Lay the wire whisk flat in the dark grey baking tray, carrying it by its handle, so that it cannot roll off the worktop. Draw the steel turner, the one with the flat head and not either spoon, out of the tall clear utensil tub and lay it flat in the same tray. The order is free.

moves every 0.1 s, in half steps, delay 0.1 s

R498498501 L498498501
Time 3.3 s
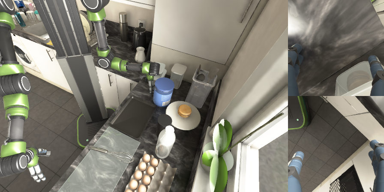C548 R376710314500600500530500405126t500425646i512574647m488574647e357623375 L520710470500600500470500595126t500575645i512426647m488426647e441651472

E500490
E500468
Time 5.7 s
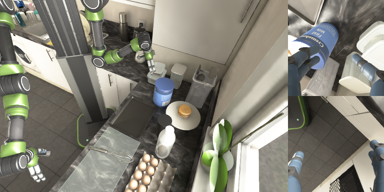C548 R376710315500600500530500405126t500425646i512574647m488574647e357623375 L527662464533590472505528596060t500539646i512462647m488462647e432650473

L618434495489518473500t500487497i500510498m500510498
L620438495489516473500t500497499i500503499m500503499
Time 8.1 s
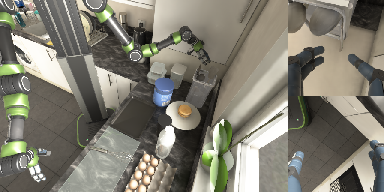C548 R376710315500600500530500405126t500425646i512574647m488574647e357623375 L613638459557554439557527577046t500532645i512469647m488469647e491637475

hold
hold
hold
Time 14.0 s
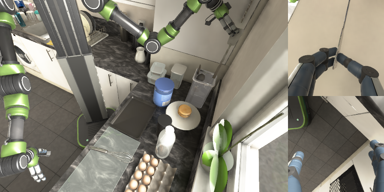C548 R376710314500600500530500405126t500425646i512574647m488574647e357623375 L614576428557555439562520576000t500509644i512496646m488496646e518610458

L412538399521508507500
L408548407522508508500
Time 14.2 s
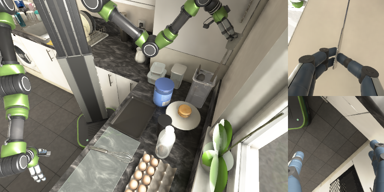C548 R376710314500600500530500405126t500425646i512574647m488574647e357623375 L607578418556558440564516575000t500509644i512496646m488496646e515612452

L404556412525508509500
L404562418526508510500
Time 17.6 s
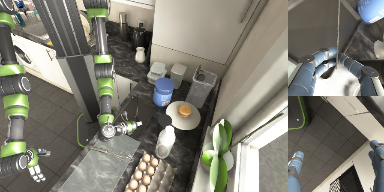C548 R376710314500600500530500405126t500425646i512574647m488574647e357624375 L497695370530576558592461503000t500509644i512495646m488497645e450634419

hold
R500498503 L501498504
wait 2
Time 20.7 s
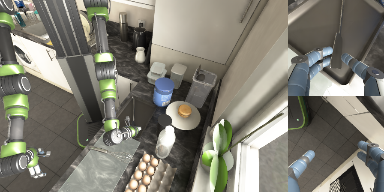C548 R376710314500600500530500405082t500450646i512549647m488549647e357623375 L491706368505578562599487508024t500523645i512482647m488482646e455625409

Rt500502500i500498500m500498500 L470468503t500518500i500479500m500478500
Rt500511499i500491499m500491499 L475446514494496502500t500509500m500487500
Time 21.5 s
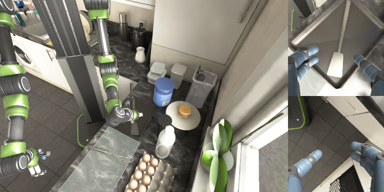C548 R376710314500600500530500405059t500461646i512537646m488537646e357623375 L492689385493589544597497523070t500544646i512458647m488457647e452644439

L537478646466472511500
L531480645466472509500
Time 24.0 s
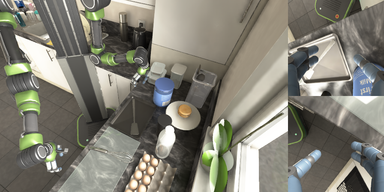C548 R400707319502600492513491401060t500461645i512538646m488538646e364625380 L500680445474596488577528557070t500544646i512458647m488457647e427649479

R624466546488528491500
R622464550488528491500
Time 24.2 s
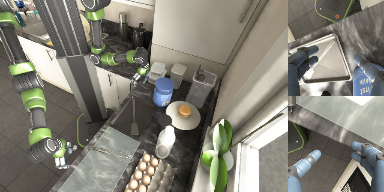C548 R410704322503599488504488401060t500461645i512538646m488538646e367627384 L500680446474596488577528557070t500544646i512458647m488457647e427649479

R622464550488528491500
R620464554488528491500
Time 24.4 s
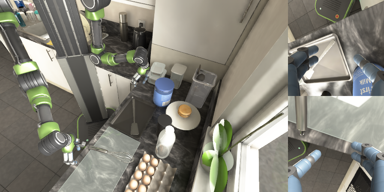C548 R421701326504599484496484401060t500461645i512538646m488538646e369629387 L500680446474596488577528557070t500544646i512458647m488457647e427649479

R618466555487528490500
R613468554487528490500
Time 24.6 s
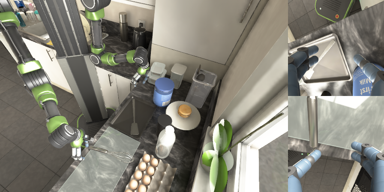C548 R434698331505598479485480403060t500461645i512538646m488538646e374630392 L500680446474596488577528557070t500544646i512458647m488457647e427649479

R595476548490524490500
R573484539491518492500
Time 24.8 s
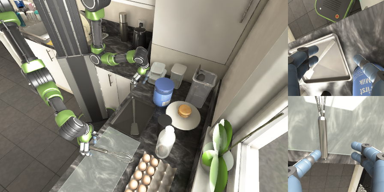C548 R443695335505597475477477405060t500461645i512538646m488538646e377630395 L500680446474596488577528557070t500544646i512458647m488457647e427649479

R542492525
hold
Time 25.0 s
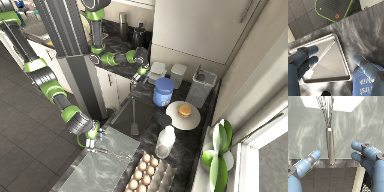C548 R447695337506596473474476407060t500461645i512538646m488538646e378630396 L500680446474596488577528557070t500544646i512458647m488457647e427649479

R504498505500502497500
R498498501
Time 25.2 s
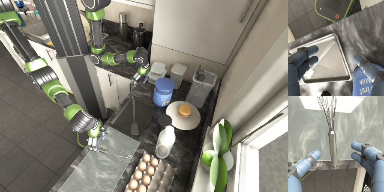C548 R448694338506596473473475407060t500461645i512538646m488538646e378630397 L500680446474596488577528557070t500544646i512458647m488457647e427649479

hold
hold
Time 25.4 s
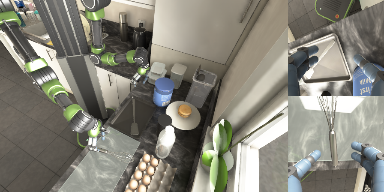C548 R448694338507596473472476407060t500461645i512538646m488538646e378630397 L500680445474596488577528557070t500544646i512458647m488457647e427649479

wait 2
R494498502
hold
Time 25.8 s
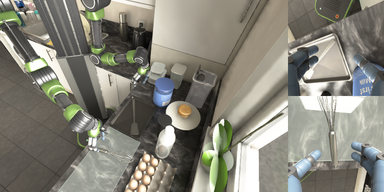C548 R448694338507596473472476407060t500461645i512538646m488538646e378630397 L500680446474596488577528557070t500544646i512458647m488457647e427649479

hold
R497498502
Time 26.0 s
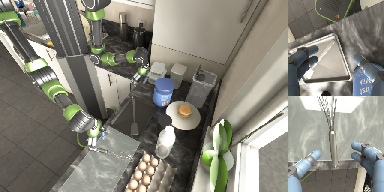C548 R448694338507596473472476407060t500461645i512538646m488538646e378631397 L500680446474596488577528557070t500544646i512458647m488457647e427649479

hold
hold
R499520498498500501500t500505500i500495500m500495500
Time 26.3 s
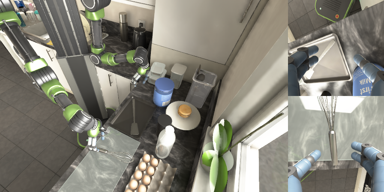C548 R448694338507596473472476407060t500461645i512538646m488538646e378631397 L500680446474596488577528557070t500544646i512458647m488457647e427649479

R502544496
R502568493t500505500
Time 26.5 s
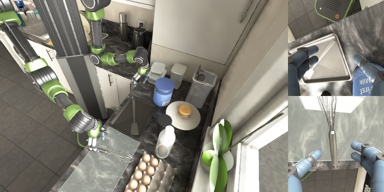C548 R448696338506596473472476407056t500463645i512536646m488536646e378630397 L500680446474596488577528557070t500544646i512458647m488457647e427649479

R501578492t500505500i500495500m500495500
R501570492t500505500i500495500m500495500
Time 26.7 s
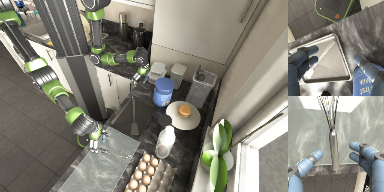C548 R449702337506596473472475407051t500466645i512533646m488533646e379629396 L500680446474596488577528557070t500544646i512458647m488457647e427649479

R498556494t500505500i500495500m500495500
R498532497t500505500i500495500m500495500
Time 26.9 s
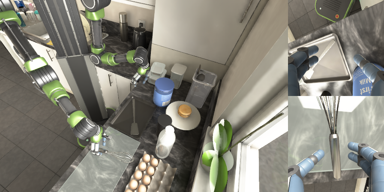C548 R449709336506596473472475407043t500470645i512530646m488530646e382626393 L500680445474596488577528557070t500544646i512458647m488457647e427649479

R497516500t500505500i500495500m500495500
Rt500505500i500495500m500495500
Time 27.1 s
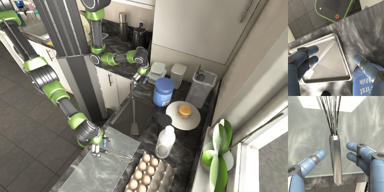C548 R449711336506596473472475407039t500472645i512528646m488528646e382625393 L500680445474596488577528557070t500544646i512458647m488457647e427649479

Rt500505500i500495500m500495500
Rt500504500i500495500m500495500
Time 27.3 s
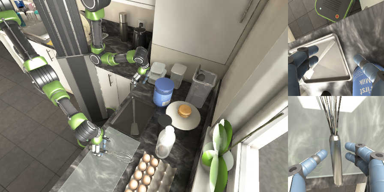C548 R449711336506596473472475407032t500476645i512524646m488524646e383624392 L500680446474596488577528557070t500544646i512458647m488457647e427649479

Rt500504500i500495500m500495500
Rt500504500i500495500m500495500
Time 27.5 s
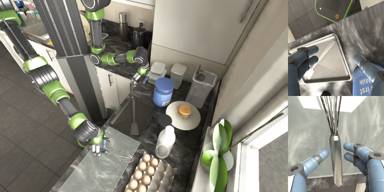C548 R449712336506596473472475407027t500478645i512521646m488521646e383624392 L500680446474596488577528557070t500544646i512458647m488457647e427649479

Rt500504500i500495500m500495500
Rt500504500i500495500m500495500
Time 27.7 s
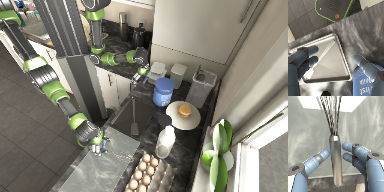C548 R449712336506596473472475407021t500480645i512519646m488519646e383624392 L500680445474596488577528557070t500544646i512458647m488457647e427649479

Rt500504500i500495500m500495500
Rt500502500i500495500m500495500
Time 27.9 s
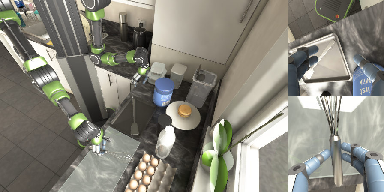C548 R449712336506596473472475407018t500482646i512517647m488516647e383625392 L500680446474596488577528557070t500544646i512458647m488457647e427649479

Ri500499499m500499499
Rt500505498i500497498m500497498
Rt500509496i500494497m500494497
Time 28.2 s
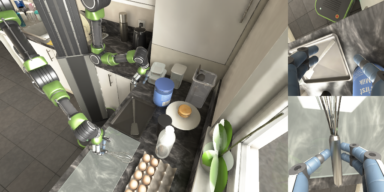C548 R449712336506596473472475407018t500482646i512516647m488516647e383625392 L500680446474596488577528557070t500544646i512458647m488457647e427649479

Rt500510496
R498494501i500493498
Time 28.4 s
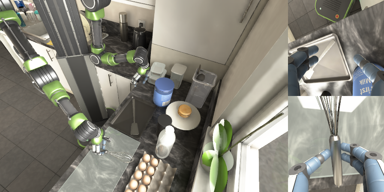C548 R449712336506596473472475407016t500483645i512516646m488516646e383625392 L500680446474596488577528557070t500544646i512458647m488457647e427649479

R498484501m500493498
R497470502t500508497
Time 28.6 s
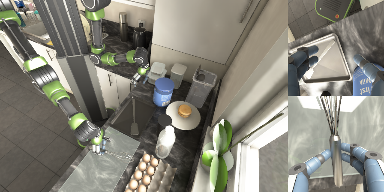C548 R449712336506596473472475407016t500483645i512516646m488516646e383625392 L500680446474596488577528557070t500544646i512458647m488457647e427649479

R497454502
R497442502
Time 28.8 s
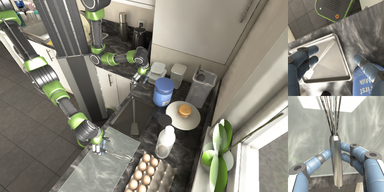C548 R449710336506596473472475407016t500483645i512516646m488516646e382625393 L500680446474596488577528557070t500544646i512458647m488457647e427649479

R498440501
R497450502
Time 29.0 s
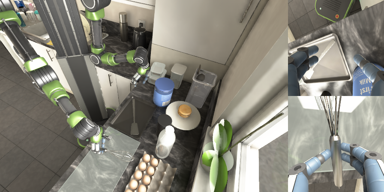C548 R449705336506596473472475407016t500483645i512516646m488516646e381627394 L500680446474596488577528557070t500544646i512458647m488457647e427649479

R497466500
hold
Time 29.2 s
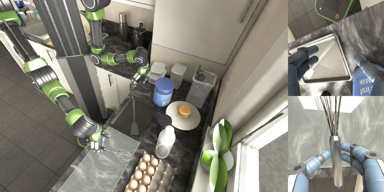C548 R449700336506596473472475407016t500483645i512516646m488516646e380628395 L500680446474596488577528557070t500544646i512458647m488457647e427649479

hold
hold
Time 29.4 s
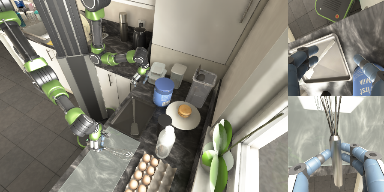C548 R449699336506596473472475407016t500483645i512516646m488516646e380628395 L500680446474596488577528557070t500544646i512458647m488457647e427649479

R497498502
hold
R501494512500496500500
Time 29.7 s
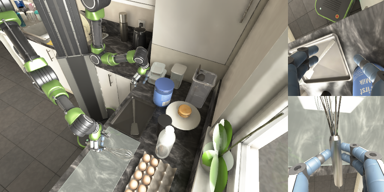C548 R449699336506596473472475407016t500483645i512516646m488516646e380628395 L500680446474596488577528557070t500544646i512458647m488457647e427649479

R510490523500490497500
R520484543502480496500
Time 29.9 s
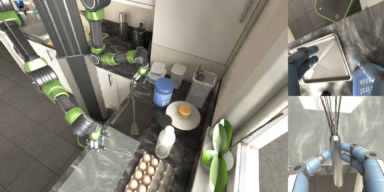C548 R449699336506596473473475407016t500483645i512516646m488516646e380628395 L500680446474596488577528557070t500544646i512458647m488457647e427649479

R533480563501470494500
R544480583501462494500
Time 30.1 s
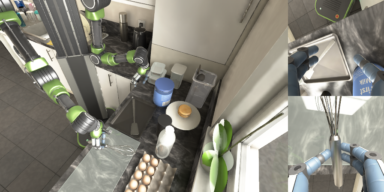C548 R451698340509596474479476405016t500483645i512516646m488516646e380629397 L500680445474596488577528557070t500544646i512458647m488457647e427649479

R552488594500458497500
R557498603502456499500
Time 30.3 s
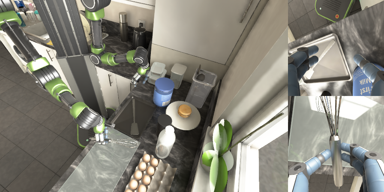C548 R456696347514596475489476403016t500483645i512516646m488516646e380630400 L500680446474596488577528557070t500544646i512458647m488457647e427649479

R561508605500456500500
R562512606500456500500
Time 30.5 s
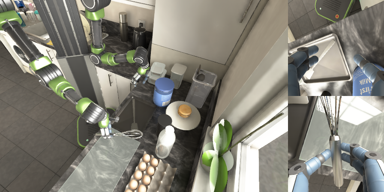C548 R461696355517596477501477403016t500483645i512516646m488516646e382631403 L500680446474596488577528557070t500544646i512458647m488457647e427649479

R562516609500454503500
R558518612500454503500
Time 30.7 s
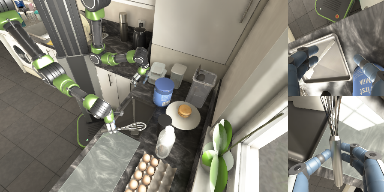C548 R467698366520596480517476404016t500483645i512516646m488516646e387630407 L500680446474596488577528557070t500544646i512458647m488457647e427649479

R558518612500454503500
R554522610498456501500
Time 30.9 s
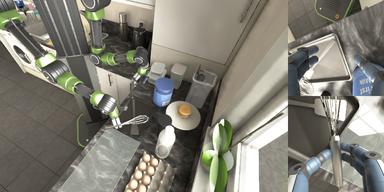C548 R473700376521596482530476408016t500483645i512516646m488516646e390628410 L500680446474596488577528557070t500544646i512458647m488457647e427649479

R552526606500458500500
R541534589500466500500
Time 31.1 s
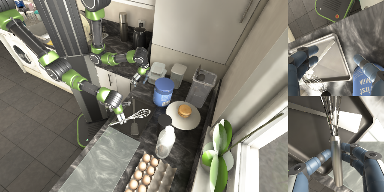C548 R476701383522596484539476411016t500483645i512516646m488516646e392627411 L500680446474596488577528557070t500544646i512458647m488457647e427649479

R526542563500476500500
R514544535500486500500
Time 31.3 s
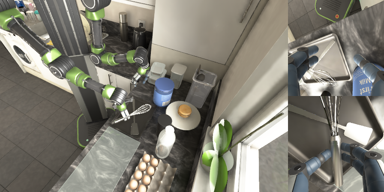C548 R480705391524596486549476416016t500483645i512516646m488516646e398624414 L500680446474596488577528557070t500544646i512458647m488457647e427649479

R504540515
R499528506
